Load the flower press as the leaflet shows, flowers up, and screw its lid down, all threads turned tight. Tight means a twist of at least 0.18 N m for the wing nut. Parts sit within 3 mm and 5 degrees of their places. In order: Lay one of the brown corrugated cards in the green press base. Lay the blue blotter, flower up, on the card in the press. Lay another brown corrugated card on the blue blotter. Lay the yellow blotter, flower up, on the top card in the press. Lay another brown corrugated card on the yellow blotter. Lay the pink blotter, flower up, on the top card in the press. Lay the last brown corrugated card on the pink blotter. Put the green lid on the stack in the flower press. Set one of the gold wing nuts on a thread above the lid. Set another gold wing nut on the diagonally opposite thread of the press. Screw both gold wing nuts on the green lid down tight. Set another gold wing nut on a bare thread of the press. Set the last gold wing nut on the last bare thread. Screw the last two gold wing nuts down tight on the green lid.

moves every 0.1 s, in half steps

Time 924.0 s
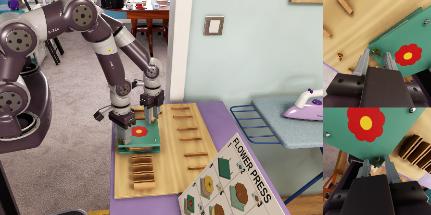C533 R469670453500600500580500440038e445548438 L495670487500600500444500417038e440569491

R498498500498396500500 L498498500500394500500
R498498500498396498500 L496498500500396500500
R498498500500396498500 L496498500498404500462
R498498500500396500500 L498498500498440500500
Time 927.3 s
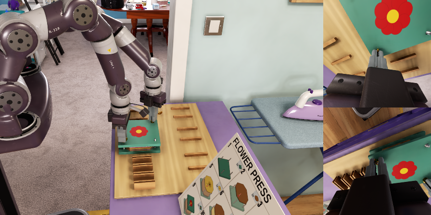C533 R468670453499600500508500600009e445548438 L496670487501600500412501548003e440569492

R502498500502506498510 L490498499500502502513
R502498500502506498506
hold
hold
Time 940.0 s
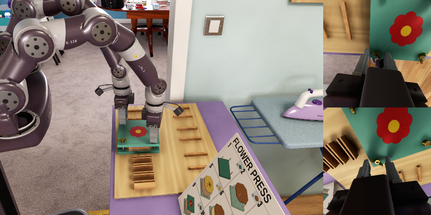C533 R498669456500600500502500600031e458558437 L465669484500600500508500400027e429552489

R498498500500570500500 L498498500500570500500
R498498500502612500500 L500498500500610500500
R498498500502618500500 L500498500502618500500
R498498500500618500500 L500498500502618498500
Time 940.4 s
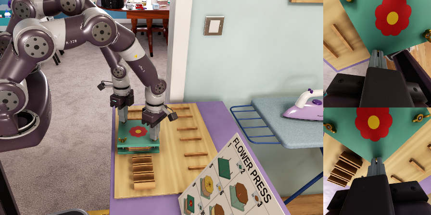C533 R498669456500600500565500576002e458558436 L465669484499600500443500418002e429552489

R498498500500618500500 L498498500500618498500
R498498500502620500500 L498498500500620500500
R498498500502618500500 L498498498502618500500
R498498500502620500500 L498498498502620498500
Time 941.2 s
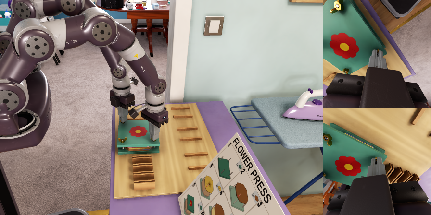C533 R498669456500600499563500422002e458558437 L465669484500600500430500572002e429552489

L498498500500526498500
L498498500500504498500
hold
hold
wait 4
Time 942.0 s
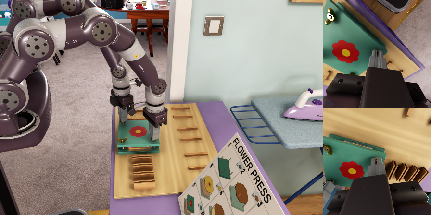C533 R498669456500600499553500415002e458558437 L465669484500600500439500579002e429552489

R498498498500450498536 L498498500500450500536
R498498498500400498500 L498498500500400500500
R498498500500382500500 L498498500500382498500
R498498500500380500500 L498498500500380500500
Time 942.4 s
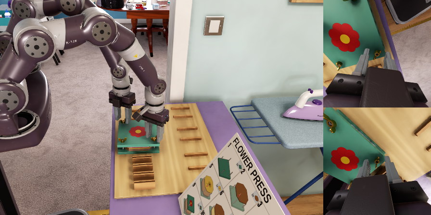C533 R498669456500600500591500459038e458558437 L465669484500600500405500533038e428552489

R498498500500380500500 L498500500500380500500
R498498500498382498500 L498500500500382500500
R498498500498382498500 L498498500498382500500
R498498500500380500500 L498498500498380500500
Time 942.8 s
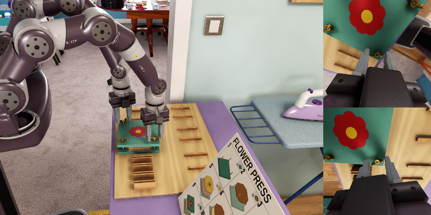C533 R498669456500600500589500546038e458558437 L465669484500600500416500446038e429552489

R498498500500382500500 L498498500500382500500
R498498500500382498500 L498498500500382500500
R498498500500380498500 L498498500500380500500
R496498500500398500462 L496498500498396500462
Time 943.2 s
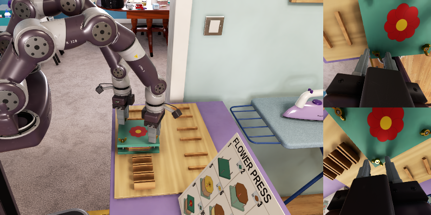C533 R498669456500600500520500598038e458558436 L465669484500600501489501401038e429552489

R498498500500480500500 L498498500498480500500
R498498500500570500500 L498498500500570500500
R498498500500612500500 L498500500502612500500
R498498500500618500500 L498500500502618500500
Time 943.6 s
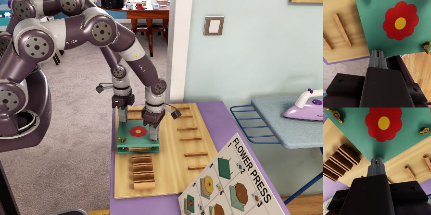C533 R498669456500600500536500593002e458558436 L465669484500600500474500404002e428552489

R498498500500620500500 L498500500500620500500
R498498498500618500500 L498500500500620500500
R498498498502620500500 L498500500502622500500
R498498498502618500500 L498500500502618498500
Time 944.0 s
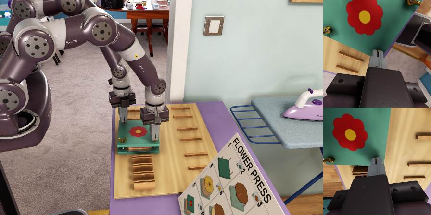C533 R498669456500600500598500520002e458558437 L465669484500600500404500471002e429552489

R498498498502620500500 L498500500502618498500
R498498498502620502500 L498500500502620500500
R498498498502618502500 L498500500502618500500
R498498498502602500536 L498500500502602500536
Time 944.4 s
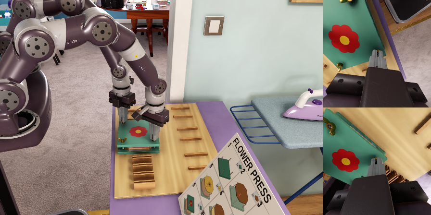C533 R498669456500600500577500436002e458558437 L465669484500600500417500556002e429552489

R498498500500522498500 L498500500502522500500
R498498500500432500500 L498498498500430498500
R498498500500390500500 L498498500500388498500
R498498500500380498500 L498498500500380500500
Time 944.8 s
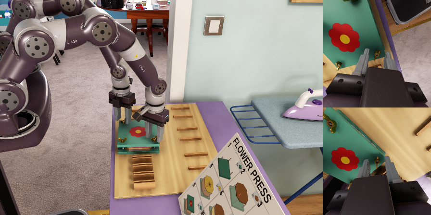C533 R498669456500600500591500459038e458558436 L465669484500600500405500532038e428552489

R498498500498380498500 L498498500500382500500
R498498500498380500500 L498498500498380500500
R498498500500380500500 L498498500498380500500
R498500500500382500500 L498498500500382500500
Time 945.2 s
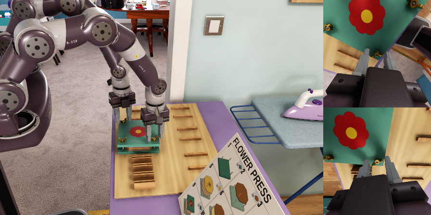C533 R498669456500600500589500546038e458558436 L465669484500600500416500446038e428552489

R496498500500380498500 L498498500500382500500
R498498500500380498500 L498498500500380500500
R498498500498382498500 L498498500498380500500
R498498500498398500462 L498498500498398500462
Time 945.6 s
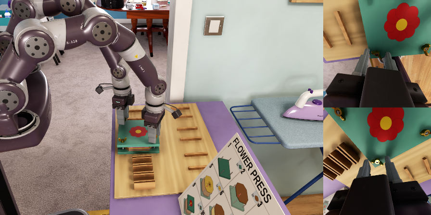C533 R498669456500600500520500598038e458558437 L465669484500600500489500401038e428552489

R498498500500480500500 L498498500500480500500
R498498500502570500500 L498500500500568500500
R498498500502610500500 L498500500500612498500
R498498500500620500500 L498500500500622498500
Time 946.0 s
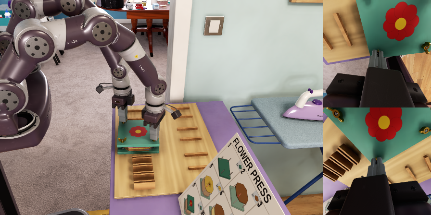C533 R498669456500600500535500594002e458558436 L465669484499600500474500403002e428552489

R498498500500620500500 L498500500502620500500
R498498502502620500500 L498500500502618500500
R498498502502620500500 L498500500502620500500
R498498502502618500500 L498500500502620500500
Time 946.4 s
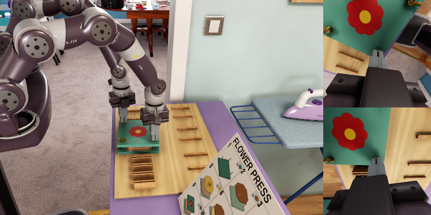C533 R498669456500600500598500520002e458558437 L465669484500600500404500471002e428552489

R498500502502620500500 L498500500502620500500
R500500502502618500500 L498500500502618500500
R500500502502618500500 L498500500502618500500
R500500502502604500536 L498500500502604498536
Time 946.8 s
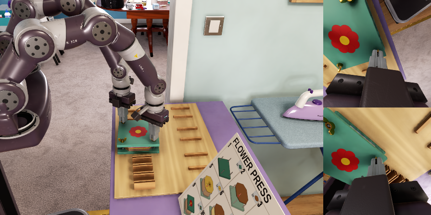C533 R498669456500600499577499436002e458558437 L465669484500600500418500557002e429552489

R500500502502520500500 L498500500500520498500
R498498500502430500500 L498498500500430500500
R498498500500388500500 L498498500500388500500
R498498500500382498500 L498498500500382500500
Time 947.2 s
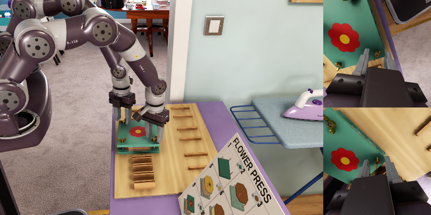C533 R498669456500600500586500448038e458558437 L465669484500600500410500543038e429552489

R498498500500380498500 L498498500500380500500
R496498500500382500500 L498498500500382500500
R498498500498380500500 L498498500500380500500
R498498500498382498500 L498498500500382500500
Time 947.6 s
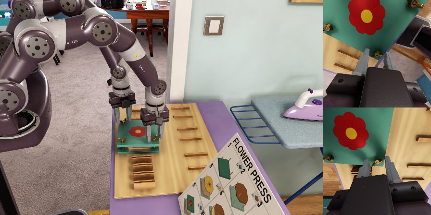C533 R498669456500600500589500545038e458558437 L465669484500600500415500447038e429552489

R498498500500380498500 L498498500498380500500
R498498500500382500500 L498498500498382500500
R498498500500382500500 L498498500500382500500
R498498500500396500462 L498498500500396500462
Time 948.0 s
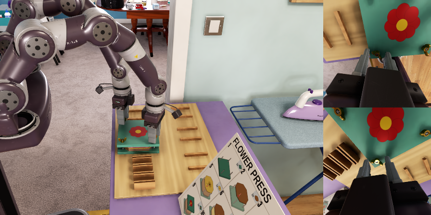C533 R498669456500600500520500598038e458558437 L465669484500600500490500401038e429553489

R498498498500482498500 L498500500500480500500
R498498500500570498500 L498500500500570500500
R498498500500612500500 L498500500500612500500
R498498500500618500500 L498500500500620500500
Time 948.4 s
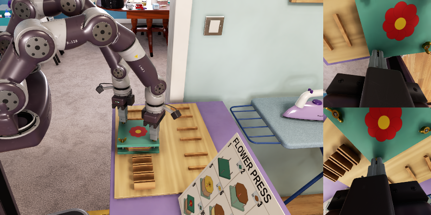C533 R498669456500600500546500589002e458558437 L465669484500600500463500407002e429553489

R498498500502618500500 L498500500500618500500
R498498500502620500500 L498500500502618500500
R498498500502622502500 L498500500502620498500
R498498502502618502500 L498500500500618500500
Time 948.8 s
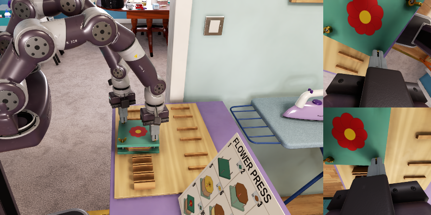C533 R498669456500600500598500520002e458558437 L465669484500600500405500470002e429553489

R498498502502620500500 L498500500500622500500
R498498502502618500500 L498500500502620498500
R500498502502620500500 L498500500502620498500
R500498502502612500500 L498500500502610500500
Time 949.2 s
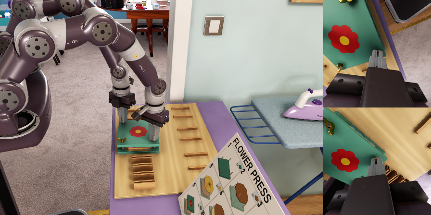C533 R498669456500600499577499436002e458558437 L465669484500600500418500557002e429553489

R500498500502570500500 L498500500502570500500
R500498500502526498500 L498500500500526498500
hold
hold
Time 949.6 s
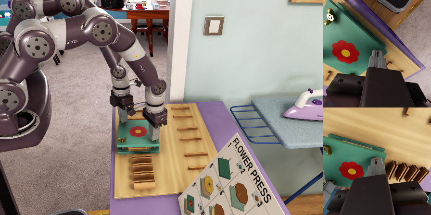C533 R498669456500600499553500415002e458558437 L465669484500600499439501579002e429552489

R500498500502450498536 L498500500500450500536
R500498500500400498500 L498500500500400500500
R498500500500382498500 L498498500500382500500
R498498500500380500500 L498498500500380500500
